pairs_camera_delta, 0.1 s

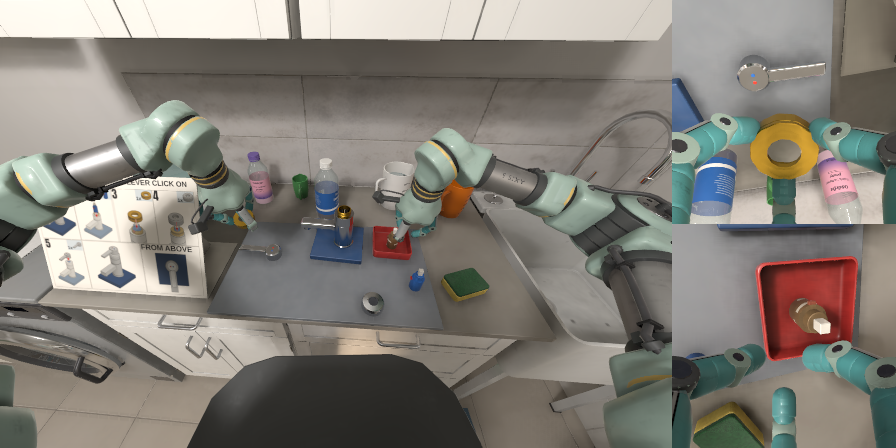R 180 20 580, -1 56 83, 65 -62 43, 31, tips 0 -24 146, 20 12 145, -20 12 146. L -221 -15 535, 0 47 88, -96 25 -13, 40, tips 0 28 145, 24 -14 146, -25 -14 146. Base. Head -1 42. Camera 531, 0 -74 -68

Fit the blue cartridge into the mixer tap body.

R: position x=+18 y=+44 z=-58 rotation rx=+4.0 ry=-1.9 rz=-2.4 grip=+5 thumb thumb_x=+0 thumb_y=-3 thumb_z=+1 index index_x=+3 index_y=+1 index_z=+1 middle middle_x=-3 middle_y=+1 middle_z=+1 | L: position x=+0 y=+0 z=-1 grip=-15 thumb thumb_x=+0 thumb_y=-30 thumb_z=-16 index index_x=-34 index_y=+21 index_z=-22 middle middle_x=+35 middle_y=+24 middle_z=-26 | base forward=+0 left=+0 turn_left=+0.0
